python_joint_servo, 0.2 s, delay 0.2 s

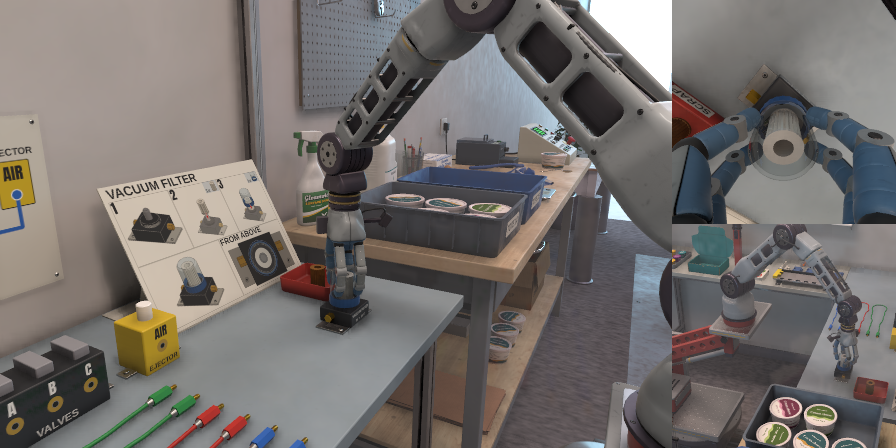R joints 21 40 94 0 46 -154, 836 -213 77, 0 0 -100, -68 74 0, 41, tips 19 -29 147, 18 28 147, -18 28 146, -18 -29 147. Torso joints 432. Camera 387 584 451, 49 -83 -27, -86 -50 -1
arm.servo_j([0.362, 0.698, 1.639, 0.003, 0.802, -2.680])
arm.gripper.move(0.041)
arm.move_thumb(0.019, -0.029, 0.147)
arm.move_index(0.018, 0.028, 0.147)
arm.move_middle(-0.018, 0.028, 0.146)
arm.move_ring(-0.018, -0.029, 0.147)
torso.move(0.432)

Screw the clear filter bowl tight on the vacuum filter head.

arm.servo_j([0.360, 0.696, 1.642, -0.002, 0.800, -1.799])
arm.gripper.move(0.024)
arm.move_thumb(0.019, 0.004, 0.133)
arm.move_index(0.018, -0.016, 0.124)
arm.move_middle(-0.018, -0.016, 0.125)
arm.move_ring(-0.018, 0.016, 0.124)
